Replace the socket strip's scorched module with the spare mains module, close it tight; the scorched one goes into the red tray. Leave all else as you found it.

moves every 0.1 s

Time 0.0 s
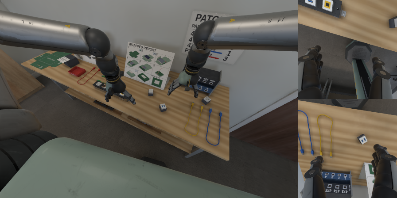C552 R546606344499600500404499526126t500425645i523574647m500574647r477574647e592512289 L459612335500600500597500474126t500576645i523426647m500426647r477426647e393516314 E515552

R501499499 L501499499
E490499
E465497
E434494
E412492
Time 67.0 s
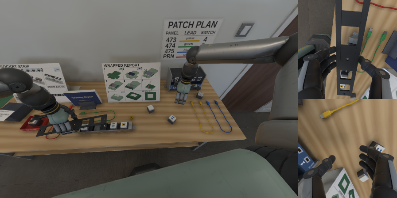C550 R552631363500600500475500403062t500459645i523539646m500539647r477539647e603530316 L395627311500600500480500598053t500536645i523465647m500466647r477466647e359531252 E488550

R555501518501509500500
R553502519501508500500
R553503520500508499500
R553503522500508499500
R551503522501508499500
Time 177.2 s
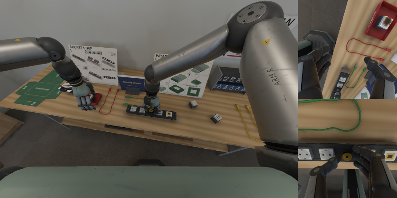C552 R502641339500600499600500503030t500475645i523522647m500523646r477523647e557521317 L413619339501600500490500600089t500554645i523447647m500448647r477447647e369528284 E500552

R501499499501443500500e499500500
R500499499500443500500
R500500499499443501500
R501502499500443501500
R502503499500447500500
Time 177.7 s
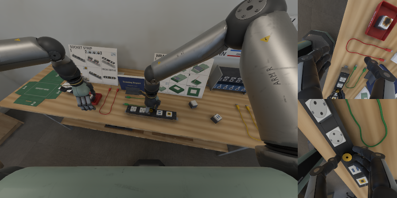C552 R502641339499600500545500589030t500475645i523522647m500523646r477523647e554518316 L413619339501600500490500600089t500554645i523447647m500448647r477447647e369528284 E500552

R501502499500467500500
R501500500500487500500
hold
hold
R501499498500504501500t500502500i500498500m500499500r500498500
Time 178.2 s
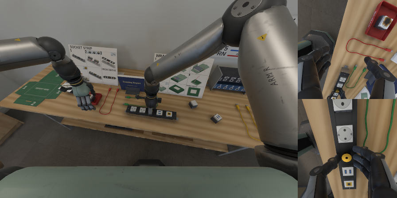C552 R502642339500600500516500599030t500475645i523522647m500523646r477523647e551516315 L413619339501600500490500600089t500554645i523447647m500448647r477447647e369528284 E500552

R500499498500508501500t500505500i500495500m500496500r500495500
R501500499500516500500t500505500i500495500m500496500
R501500499500526499500t500505500i500496500m500496500r500495500
R500499499500540500500t500504499m500499500r500499500e515519508
R500499500501552500500t500513495i500494498m500494498r500495498
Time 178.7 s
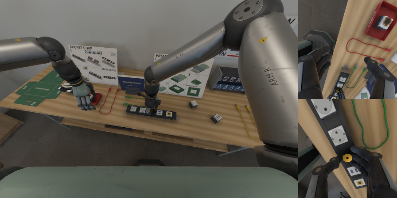C552 R502642339500600499554501584022t500480645i523517647m500520647r477517647e556521317 L413619339501600500490500600089t500554645i523447647m500448647r477447647e370528284 E500552

R502500500501558500500t500521490i500490496m500489496r500490496
R502499499500557499500
R502499499500558499500t500519492i500493498m500487496r500493498
R502499499500558500500t500516494i500497500r500497500
R503499499500558500500t500514495i500500501r500500501
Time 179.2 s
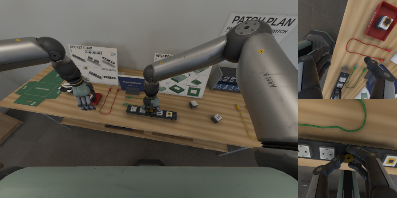C552 R502642339499600500600501492019t500484643i523507643m500521647r477507643e563531320 L413619339501600500490500600089t500554645i523447647m500448647r477447647e370528284 E500552

R503499498500560500500t500510496i500502501m500489497r500502501
R502499497500559499500t500507497i500504501m500491497r500504501
R502499497500559499500t500505498i500505501m500493498r500505501e503511502
R501499497500557500500t500503499i500505502m500494499r500505502
R500499497500558500500m500493498e503511501
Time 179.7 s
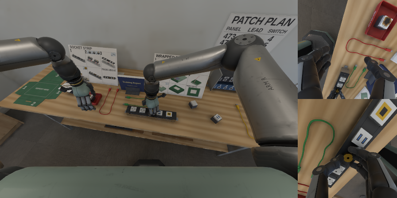C552 R502642339500600500547500412020t500482644i523511645m500520647r477512644e566538321 L413619339501600500490500600089t500554645i523447647m500448647r477447647e369528283 E500552

R499499497500558500500t500506498i500501501m500492498r500501501
R499499498500558500500e500508501
R499499498500558500500t500507498e499501501
R498499498500559500500m500493498e498501501
R498499499500558500500t500506498e497497500
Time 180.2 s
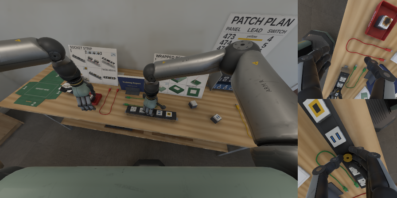C552 R502643339500600500434500425020t500481645i523513646m500519647r477513646e567542322 L413620339501600500490500600089t500554645i523447647m500448647r477447647e369528284 E500552

R498499499500558501500t500505499m500495499e498500500
R498499499500558501500i500501500r500501500e499502500
R498499500500559500500t500504499m500496499e498500500
R499500500500559500500e497499500
R499499500501558500500t500504499i500501500m500497499r500501500e498499500
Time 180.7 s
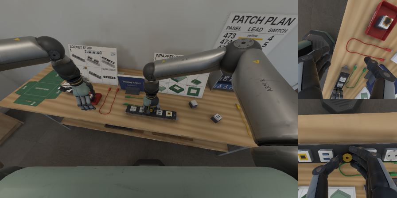C552 R502642339500600499403500523021t500480645i523513646m500519647r477514646e566540322 L413619339501600500490500600089t500554645i523447647m500448647r477447647e369528284 E500552

R499500500501559500500t500504499e501505501
R499500500500559501500e499501500
R499500500500559501500t500506498
R499499500500555500500t500507498i500499500m500496499
R500499500500534500500r500499500e502508501
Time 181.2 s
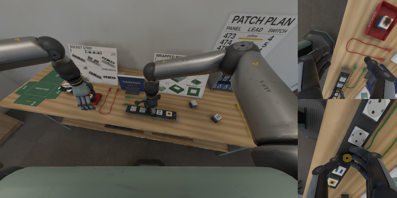C552 R502642339500600499474501596021t500480645i523514646m500518647r477515646e567543322 L413619339501600500490500600089t500554645i523447647m500448647r477447647e369528284 E500552

R500500500501514500500t500508498
hold
Rt500507498
R500499500500498501500t500504499m500497499
R500499501500496501500t500501500m500499500
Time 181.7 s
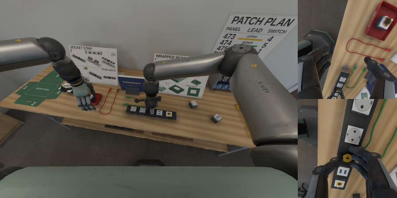C552 R502642339500600500486500599020t500480645i523513646m500518647r477514646e568544322 L413620339501600500490500600089t500554645i523447647m500448647r477447647e369528284 E500552

R500499501500493500500t500499500m500500499r500501500
R500497500501484500500i500501500m500501500
R500496500501474500500t500499500i500502500r500502500
R501496499500461500500m500502500r500502500e496487499
R501498499500450500500t500498499i500504500m500504500r500504500e494485499
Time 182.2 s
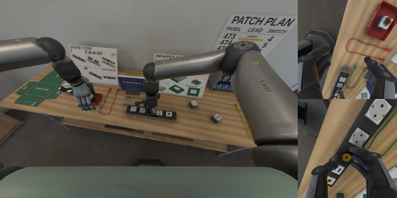C552 R502641339500600500449500586024t500477646i523514646m500519647r477516646e567541321 L413619339501600500490500600089t500554645i523447647m500448647r477447647e369528284 E500552

R501499499500445500500t500496499i500507500m500505500r500506500
R501499499500445501500i500507501m500503500r500506501e493486498
R501499498500445501500t500499500m500501500
R501499498500446500500
R501499498500445500500t500501500i500502500e490487498
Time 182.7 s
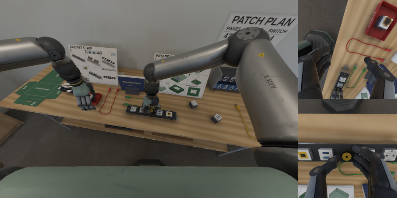C552 R502641339499600500400499510031t500474645i523522647m500523647r477522647e564533320 L413619339501600500490500600089t500554645i523447647m500448647r477447647e369528284 E500552

R501500499500446500500r500501500
R501499499500445500500e490486497
R502500499500444500500
R501499499500444501500e489486496
R501499499500445501500
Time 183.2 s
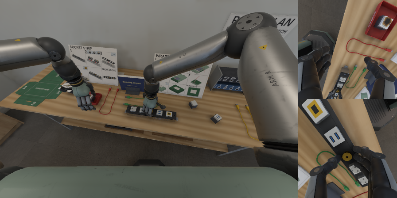C552 R502641339500600500449500414031t500475645i523523647m500523647r477523647e559525319 L413619339501600500490500600089t500554645i523447647m500448647r477447647e369528284 E500552

R501499499500445500500e494494498
R502499499500444500500
R501499499500444500500e498500500
R501499500500444501500
R501500499500445501500e500502501
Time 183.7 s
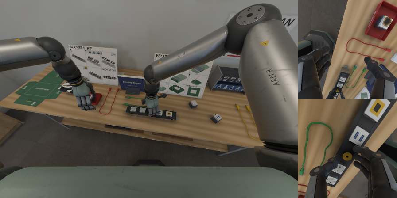C552 R502641339500600500548500412031t500475645i523523647m500523647r477523647e557522318 L413619339501600500490500600089t500554645i523447647m500448647r477447647e369528284 E500552

R501499499500445500500e501503501
R501499499500444500500e499503501
R501499500500444500500e501503501
R501499500500445501500
R501500499500445501500e499500500
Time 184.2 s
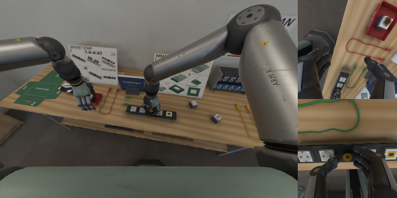C552 R502641339500600499600500497031t500475645i523523647m500523647r477523647e557522318 L413619339501600500490500600089t500554645i523447647m500448647r477447647e369528284 E500552

R501499499501445501500e499501500
R501499499500445500500e499502501
R501499499500444500500
R500500499500444501500
R501502499500445501500
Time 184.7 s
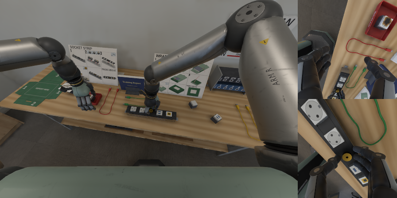C552 R502641339500600500562500579031t500475645i523523647m500523647r477523647e555520317 L413619339501600500490500600089t500554645i523447647m500448647r477447647e369528284 E500552

R501503499500449500500
R501502499500468500500
R501500499500488500500
hold
hold
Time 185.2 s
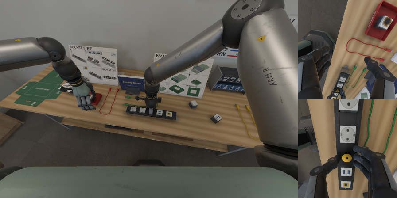C552 R502642339500600500507500600031t500475645i523523647m500523647r477523647e552517316 L413619339501600500490500600089t500554645i523447647m500448647r477447647e369528284 E500552

R501500499500504500500t500503500i500498500m500498500r500498500
R501500499500508500500t500506500i500495500m500495500r500495500
R501499499500516500500m500495500r500495500
R501499499501525500500t500502500i500495500m500495500r500495500
R501499499501538500500t500509497i500497499m500497499r500497499
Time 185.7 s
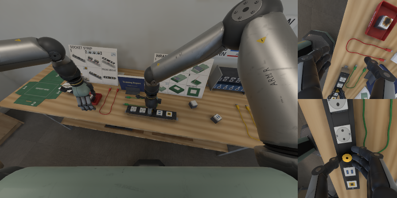C552 R502642339500600500530500595023t500478646i523518647m500519647r477518647e554519317 L413619339501600500490500600089t500554645i523447647m500448647r477447647e369528284 E500552

R501499499500549500500t500518492i500493497m500493497r500493497
R500499500500554500500t500523489i500491496m500490496r500491496
R501499500501556500500t500518491i500494497r500493497
R502499501501556500500t500517493i500495499m500487496r500495499e509514504
R502499501500555500500i500498500m500485495r500498500
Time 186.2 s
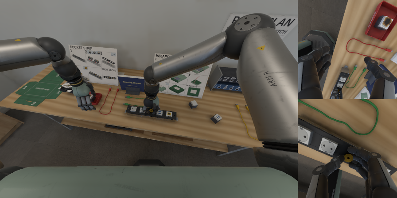C552 R502643339499600500596501528018t500484643i523510643m500520646r477509643e560527319 L413619339501600500490500600089t500554645i523447647m500448647r477447647e370528284 E500552

R502498500500556500500t500515494
R503499500500556500500t500514495m500486496
R502499499500555500500t500511496i500501501m500489497r500501501
R502498499500556499500t500509496i500503501m500490497r500503501
R501499498500555499500t500507498i500504502m500491498e503512502
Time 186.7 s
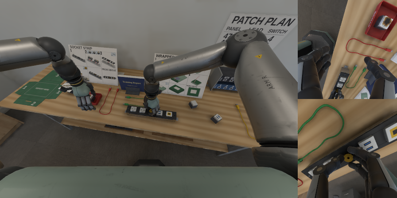C552 R502642339500600500572500431019t500484644i523509644m500520647r477509644e565536321 L413619339501600500490500600089t500554645i523447647m500448647r477447647e369528284 E500552

R501499498500555500500t500505498m500493498r500504501
R501499498500554500500t500504499i500503501
R500499498500556500500t500504499i500503501r500503502
R500499498500554500500t500504499m500492498r500502501e501507501
R499499498500556500500e497499500
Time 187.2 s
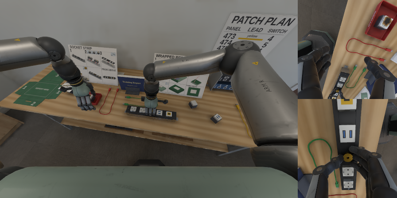C552 R502643339500600500478500403020t500482645i523514646m500520647r477513646e567542321 L413619339501600500490500600089t500554645i523447647m500448647r477447647e369528284 E500552

R499499498500555500500t500504499m500495499r500501500
R499499499500555500500t500503499i500501500e499500500
R499499499500556500500r500501500
R500499499500555500500e498498500
R500500499500555500500t500505498
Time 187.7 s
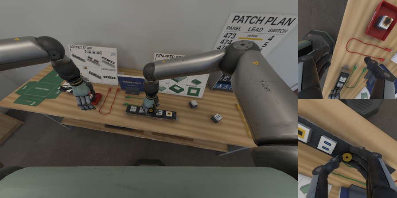C552 R502642339500600500405500469021t500480646i523515646m500518647r477515646e567541321 L413619339501600500490500600089t500554645i523447647m500448647r477447647e369528284 E500552

R500500499500556500500t500508497i500499500m500495498r500499500e498497500
R500500499500555501500t500509497
R499499499500555500500t500511496i500498499m500494498r500498499e499499500
R499499499500555500500t500512496i500498499r500498499e497499500
R499499499501555500500t500511496
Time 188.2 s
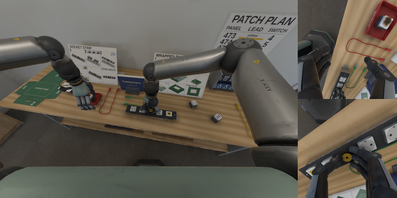C552 R502642339500600499419500558020t500480645i523514645m500518646r477513645e566540321 L413619339501600500490500600089t500554645i523447647m500448647r477447647e369528284 E500552

R499499499501555500500t500512496i500498500m500493498
R499499500500551501500i500499500r500499500e503512501
R498499500500533501500t500511496
Rt500510497
Rt500509497i500501500m500493498r500501500
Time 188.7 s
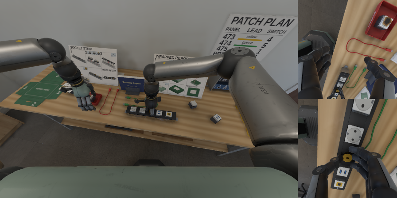C552 R502643339500600499486501599019t500481645i523512645m500518646r477512645e568547322 L413620339501600500490500600089t500554645i523447647m500448647r477447647e369528284 E500552

R499499501t500508497m500494498
Rt500506498m500495498
R499499501501497501500t500502499m500498499r500499500
R499499501501493500500t500499500m500501500r500499500
R499497500500484500500r500501500
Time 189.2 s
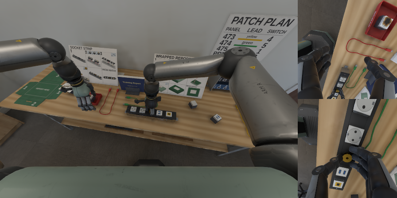C552 R502643339500600500481500598021t500479645i523513645m500519646r477512645e568546322 L413620339501600500490500600089t500554645i523447647m500448647r477447647e369528284 E500552

R500495500500474500500i500501500m500502500
R501495500500461501500t500500499i500502500r500502500
R501497499500450501500t500498499i500503500m500504500r500503500e497487499
R502499500500446500500t500497499i500504500m500504500r500504500
R502500500500445500500m500502500e493484498
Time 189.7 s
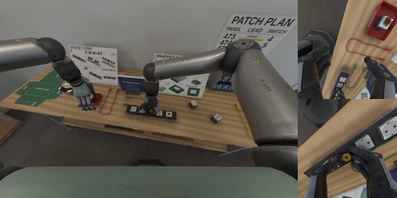C552 R502642339500600500419500558028t500476645i523516645m500522646r477515645e566540322 L413620339501600500490500600089t500554645i523447647m500448647r477447647e369528284 E500552

R501500499500445500500i500504500r500504500
R501499498500445500500i500504501r500505501
R501498498500445501500i500504501
R502499498500445501500i500503501r500504501e493486498
R502499499501445500500t500501500i500502501
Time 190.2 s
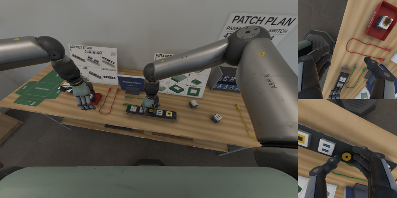C552 R502641339500600500408499461030t500475645i523521646m500523646r477521646e563532320 L413619339501600500490500600089t500554645i523447647m500448647r477447647e369528284 E500552

R501500499500444500500r500502501
R501500499500446500500e490487497
R501499500500445501500i500501500
R502499499500445501500e489484495
R502499499500446500500e492491497
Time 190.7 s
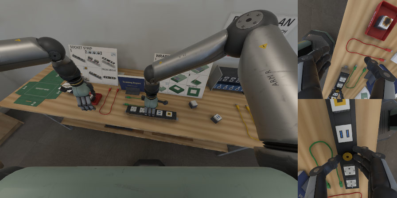C552 R502641339499600500488500401030t500476645i523523647m500523646r477523647e558524318 L413619339501600500490500600089t500554645i523447647m500448647r477447647e369528284 E500552

R501499499500445500500e496497499
R501499499500444501500e500503501
R501499500500445501500
R501499499500444500500e498500500
R501499499501444500500e498501500
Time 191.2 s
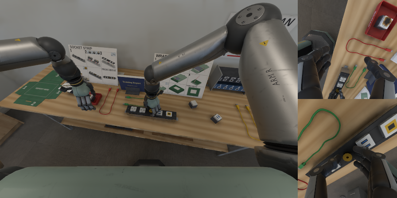C552 R502641339500600500579500439030t500476645i523523647m500523646r477523647e557522318 L413619339501600500490500600089t500554645i523447647m500448647r477447647e369528284 E500552

R501499499500445501500e500503501
R501499500500444500500e500503501
R501500500500445500500e498502501
R501500499500445501500e500502501
R501499499500445501500
